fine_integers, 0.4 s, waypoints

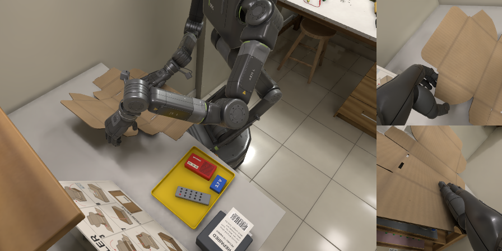R 379 31 779, 37 8 -93, 91 18 37, 32, tips 56 103 75, 27 145 95, 4 156 99, -18 147 95, -40 123 85. L 544 308 950, -23 -15 -96, -97 7 22, 48, tips 15 -16 125, 21 -79 125, 4 -78 126, -13 -78 122, -27 -81 109. Base. Camera 532 839 1664, -22 -54 -81, -93 37 1
37895,3076,77887,18200,22180,4320,3186,5616,10350,7472,2696,14522,9486,446,15550,9892,-1795,14691,9530,-4008,12288,8513,54399,30776,94985,19763,-20788,-651,4754,1497,-1591,12455,2077,-7911,12471,390,-7780,12560,-1278,-7805,12168,-2744,-8053,10920,0,0,0

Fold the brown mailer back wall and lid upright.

37663,2930,76696,18536,22582,3580,1615,5604,10369,7453,2696,13722,10286,549,14405,11055,-1695,14091,10130,-3908,12088,8613,49166,28884,97870,17644,-22490,3014,4467,1539,-1522,12427,2082,-7338,12480,393,-7780,12582,-1280,-7787,12166,-2735,-8076,10936,-7,-4,1
